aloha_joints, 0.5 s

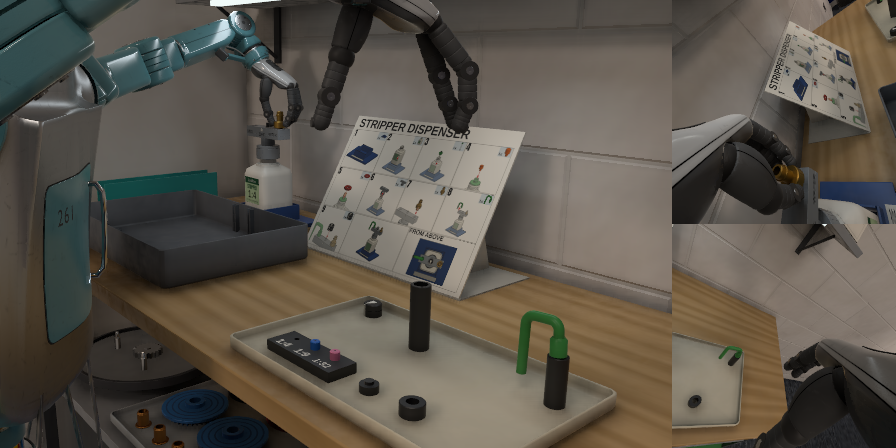R joints 122 61 -74 112 83 -94 50, 502 -281 334, 0 0 -100, 100 0 0, 96, tips 15 -12 123, 21 106 124, 4 106 125. L joints 137 79 -107 37 112 -88 -61, 426 692 247, 0 0 -100, -94 35 0, 19, tips 14 -29 124, 23 -63 125, 6 -62 126. Torso joints 230. Base. Camera 396 -869 381, 10 97 -23, 100 -10 1
[2.397, 1.386, -1.868, 0.651, 1.950, -1.544, -1.058, 0.20, 0.014, -0.029, 0.124, 0.023, -0.063, 0.125, 0.006, -0.062, 0.126, 2.123, 1.062, -1.294, 1.959, 1.450, -1.644, 0.873, 1.00, 0.015, -0.012, 0.123, 0.021, 0.106, 0.124, 0.004, 0.106, 0.125, 0.230, 0.000, 0.000, 0.000]

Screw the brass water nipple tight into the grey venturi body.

[2.378, 1.363, -1.864, 0.601, 1.973, -1.565, -1.109, 0.27, 0.015, -0.025, 0.125, 0.023, -0.067, 0.125, 0.006, -0.066, 0.126, 2.123, 1.062, -1.294, 1.959, 1.450, -1.644, 0.873, 1.00, 0.015, -0.012, 0.123, 0.021, 0.106, 0.124, 0.004, 0.106, 0.125, 0.230, 0.000, 0.000, 0.000]
